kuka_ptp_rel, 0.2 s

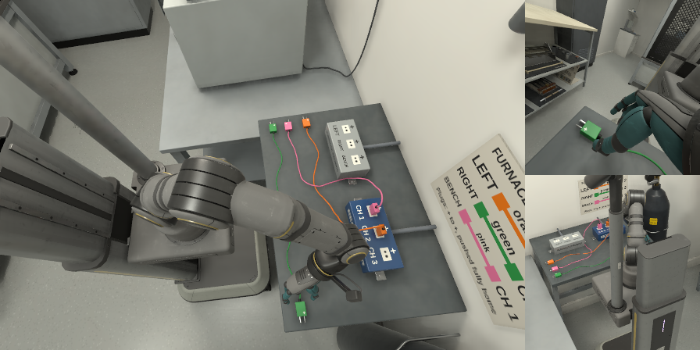R joints 30 35 11 104 141 -78 9, 339 -234 54, 1 -42 -91, -100 -3 1, 35, tips 12 7 105, 13 72 106, 5 37 63. Torso joints 492. Base. Camera 305 -212 732, -3 43 -90, 99 -10 -8

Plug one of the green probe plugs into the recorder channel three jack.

PTP_REL {A1 -0.04, A2 0.14, A3 -0.02, A4 0.14, A5 -0.04, A6 0.21, A7 0.19}
GRIP(34.9)
